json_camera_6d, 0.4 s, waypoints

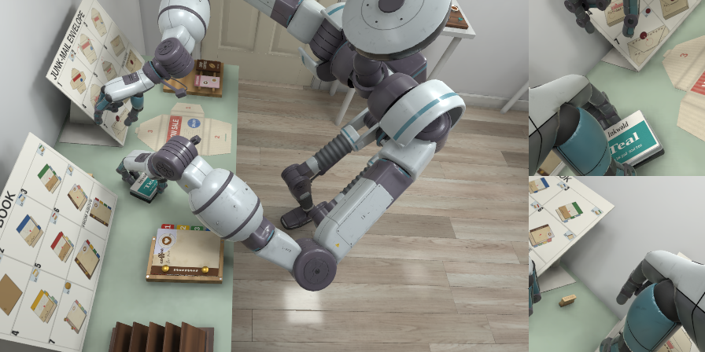R -430 -161 1070, -48 63 61, -77 4 -64, 37, tips 22 18 153, 22 97 155, 9 54 93. L -341 18 1084, -16 56 81, 91 41 -10, 62, tips 22 -15 153, 30 -97 155, 6 -98 154. Base. Camera 1773, 15 -57 -81
{"right": {"position": [-0.430, -0.161, 1.070], "rotation": [0.421, 0.778, -0.466, -0.770, 0.036, -0.637], "gripper": 0.037, "thumb": [0.022, 0.018, 0.153], "index": [0.022, 0.097, 0.155], "middle": [0.009, 0.054, 0.093]}, "left": {"position": [-0.341, 0.018, 1.084], "rotation": [0.392, -0.721, 0.571, 0.906, 0.411, -0.103], "gripper": 0.062, "thumb": [0.022, -0.015, 0.153], "index": [0.030, -0.097, 0.155], "middle": [0.006, -0.098, 0.154]}, "base": [0.000, 0.000, 0.000]}

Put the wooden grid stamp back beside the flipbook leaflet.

{"right": {"position": [-0.430, -0.161, 1.070], "rotation": [0.420, 0.778, -0.467, -0.772, 0.035, -0.635], "gripper": 0.037, "thumb": [0.022, 0.018, 0.153], "index": [0.021, 0.097, 0.155], "middle": [0.009, 0.054, 0.093]}, "left": {"position": [-0.343, 0.021, 1.087], "rotation": [0.393, -0.722, 0.570, 0.906, 0.412, -0.103], "gripper": 0.048, "thumb": [0.023, -0.040, 0.150], "index": [0.030, -0.082, 0.153], "middle": [0.006, -0.090, 0.152]}, "base": [0.000, 0.000, 0.000]}
